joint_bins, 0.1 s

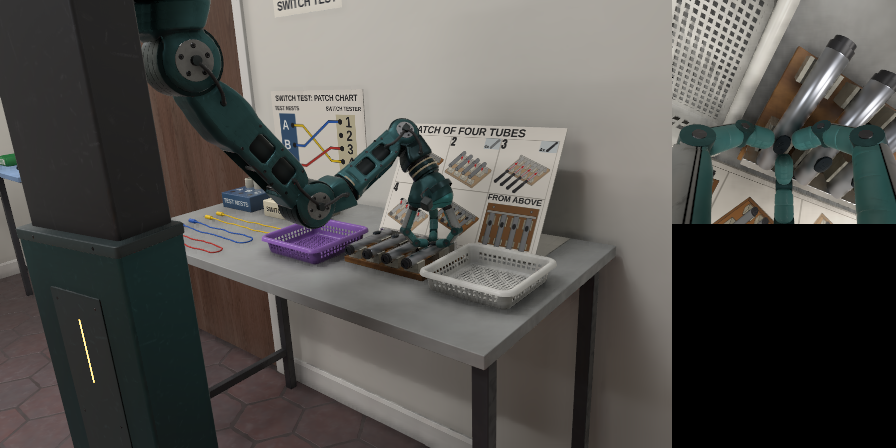R joints 21 31 86 -41 -104 -115, 493 -232 45, 1 0 -100, 19 98 0, 21, tips 0 -20 137, 16 9 136, -17 10 136. Torso joints 629. Base. Camera -557 -705 458, 79 54 -29, 54 -84 -8

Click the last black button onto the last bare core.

128 129 129 128 127 127 39 128 128 128 128 128 128 128 128 128 128 128 128 128
